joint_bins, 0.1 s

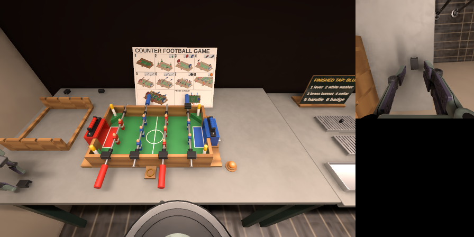R joints -110 95 86 82 85 95 122, 433 549 57, 0 0 -100, -100 6 0, 42. Torso joints 617. Base. Head 0 46. Camera 236 0 548, 69 0 -72, 0 -100 0

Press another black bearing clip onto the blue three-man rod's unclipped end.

127 126 130 130 130 125 123 79 128 128 128 128 128 128
